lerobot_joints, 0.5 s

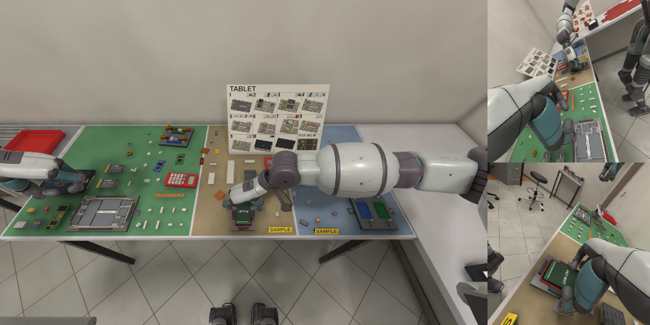R joints 74 47 -98 125 66 -42 -10, 397 1 22, -2 1 -100, 3 100 1, 26, tips 25 26 134, 25 89 135, 9 56 80. L joints 98 108 -96 123 119 -63 -64, 357 476 225, 0 0 -100, -34 94 0, 8, tips 24 -38 133, 26 -79 135, 9 -54 93. Torso joints 554. Base. Head 0 53. Camera 123 0 666, 60 0 -80, 0 -100 0
{"right_j1.pos": 73.7, "right_j2.pos": 47.3, "right_j3.pos": -97.6, "right_j4.pos": 124.9, "right_j5.pos": 66.2, "right_j6.pos": -42.0, "right_j7.pos": -9.9, "right_grip.pos": 22, "right_thumb_x.pos": 25.1, "right_thumb_y.pos": 25.8, "right_thumb_z.pos": 133.9, "right_index_x.pos": 25.2, "right_index_y.pos": 89.2, "right_index_z.pos": 135.5, "right_middle_x.pos": 8.7, "right_middle_y.pos": 55.8, "right_middle_z.pos": 79.7, "left_j1.pos": 98.3, "left_j2.pos": 107.6, "left_j3.pos": -96.5, "left_j4.pos": 123.4, "left_j5.pos": 118.8, "left_j6.pos": -62.7, "left_j7.pos": -64.0, "left_grip.pos": 7, "left_thumb_x.pos": 24.0, "left_thumb_y.pos": -38.0, "left_thumb_z.pos": 133.4, "left_index_x.pos": 26.1, "left_index_y.pos": -79.0, "left_index_z.pos": 134.9, "left_middle_x.pos": 8.9, "left_middle_y.pos": -54.3, "left_middle_z.pos": 92.8, "t1.pos": 553.6, "forward.pos": 0.0, "left.pos": 0.0, "turn_left.pos": 0.0, "pan.pos": 0.0, "tilt.pos": 52.8}

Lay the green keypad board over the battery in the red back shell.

{"right_j1.pos": 73.8, "right_j2.pos": 47.3, "right_j3.pos": -97.5, "right_j4.pos": 125.1, "right_j5.pos": 66.1, "right_j6.pos": -42.1, "right_j7.pos": -9.8, "right_grip.pos": 25, "right_thumb_x.pos": 24.1, "right_thumb_y.pos": 24.3, "right_thumb_z.pos": 132.9, "right_index_x.pos": 23.8, "right_index_y.pos": 92.9, "right_index_z.pos": 135.1, "right_middle_x.pos": 8.8, "right_middle_y.pos": 54.4, "right_middle_z.pos": 92.6, "left_j1.pos": 98.3, "left_j2.pos": 107.6, "left_j3.pos": -96.5, "left_j4.pos": 123.4, "left_j5.pos": 118.8, "left_j6.pos": -62.7, "left_j7.pos": -64.0, "left_grip.pos": 7, "left_thumb_x.pos": 23.9, "left_thumb_y.pos": -38.1, "left_thumb_z.pos": 133.4, "left_index_x.pos": 26.0, "left_index_y.pos": -79.0, "left_index_z.pos": 134.8, "left_middle_x.pos": 8.9, "left_middle_y.pos": -54.3, "left_middle_z.pos": 93.0, "t1.pos": 553.6, "forward.pos": 0.0, "left.pos": 0.0, "turn_left.pos": 0.0, "pan.pos": 0.0, "tilt.pos": 52.8}
